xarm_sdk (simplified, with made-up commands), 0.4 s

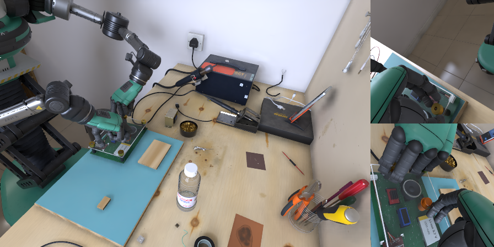R 548 -29 61, 1 -1 -100, 63 78 0, 47, tips 15 16 124, 24 78 125, 6 78 125, -10 41 65, -22 40 58. L 504 93 63, 1 -1 -100, 41 91 0, 19, tips 16 -30 124, 24 -65 126, 6 -63 125, -9 -41 62, -21 -39 56. Base. Camera 926 -399 558, -27 72 -64, 91 41 7
right.set_servo_cartesian([548.1, -29.4, 60.8, -179.9, 0.5, 141.2])
right.set_gripper_position(415)
right.move_thumb(14.9, 16.4, 124.3)
right.move_index(24.2, 78.3, 125.1)
right.move_middle(6.3, 78.2, 125.0)
right.move_ring(-9.6, 40.8, 64.7)
right.move_little(-21.7, 39.8, 57.9)
left.set_servo_cartesian([504.0, 93.2, 62.9, -179.7, 0.9, 155.7])
left.set_gripper_position(172)
left.move_thumb(15.6, -29.6, 124.4)
left.move_index(23.8, -64.7, 125.9)
left.move_middle(5.9, -63.3, 124.8)
left.move_ring(-9.5, -41.0, 61.5)
left.move_little(-21.1, -39.4, 56.2)
base.move(0.0, 0.0, 0.0)

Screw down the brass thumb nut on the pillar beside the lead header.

right.set_servo_cartesian([547.4, -30.6, 52.2, -179.7, 0.5, 141.2])
right.set_gripper_position(426)
right.move_thumb(14.7, 15.2, 124.7)
right.move_index(24.0, 78.6, 125.2)
right.move_middle(6.3, 77.8, 125.0)
right.move_ring(-9.6, 40.8, 64.8)
right.move_little(-21.3, 39.8, 57.1)
left.set_servo_cartesian([504.7, 94.4, 62.4, -179.6, 0.5, 200.9])
left.move_thumb(15.4, -30.0, 124.4)
left.move_index(23.8, -64.8, 125.8)
left.move_middle(5.8, -63.2, 124.8)
left.move_ring(-9.7, -40.7, 64.8)
left.move_little(-21.1, -39.4, 58.2)
